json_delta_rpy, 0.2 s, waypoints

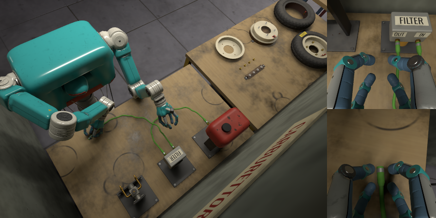R 294 -92 26, 18 -69 -70, -80 32 -51, 32, tips 0 -23 123, 23 0 123, 0 23 123, -23 0 123. L 543 266 170, 74 1 -67, 49 -70 53, 32, tips 0 23 123, 22 0 123, 0 -23 123, -23 0 123. Base. Camera 756 -68 1164, -28 32 -90, 61 79 9

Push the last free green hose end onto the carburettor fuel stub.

{"right": {"position": {"x": 0.8, "y": 0.0, "z": -5.3}, "grip": 0.25, "thumb": {"thumb_x": 0.0, "thumb_y": -0.1, "thumb_z": 0.0}, "index": {"index_x": 0.6, "index_y": 0.0, "index_z": 0.7}, "middle": {"middle_x": 0.0, "middle_y": 0.6, "middle_z": 0.7}, "ring": {"ring_x": -0.6, "ring_y": 0.0, "ring_z": 0.7}}, "left": {"position": {"x": 0.1, "y": 0.0, "z": -0.2}, "thumb": {"thumb_x": 0.0, "thumb_y": 0.2, "thumb_z": -0.6}, "index": {"index_x": 0.3, "index_y": 0.0, "index_z": 0.1}, "middle": {"middle_x": 0.0, "middle_y": 0.2, "middle_z": 0.6}, "ring": {"ring_x": -0.4, "ring_y": 0.0, "ring_z": 0.0}}}
